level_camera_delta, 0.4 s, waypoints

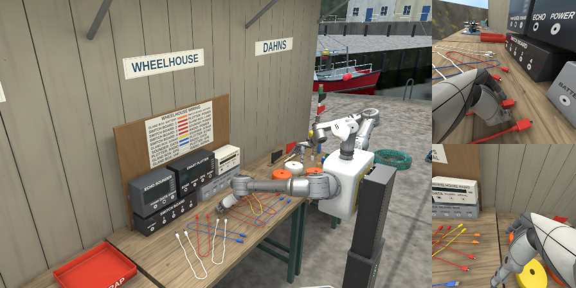R 532 915 1919, -39 91 -17, -40 0 92, 71, tips 9 -10 133, 17 108 136, 7 47 81, -11 44 71. L -14 1152 1687, -49 76 42, 64 -1 76, 14, tips 15 -29 134, 16 -73 136, 7 -47 80, -11 -43 71. Base. Camera 1168, -1 38 92, 100 3 0

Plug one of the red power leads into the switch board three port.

R499500501500500500501t500500500i500505498m500500500r500500500 L499502500499500500492t501495500i500508500m500500500r500500499 B500500500
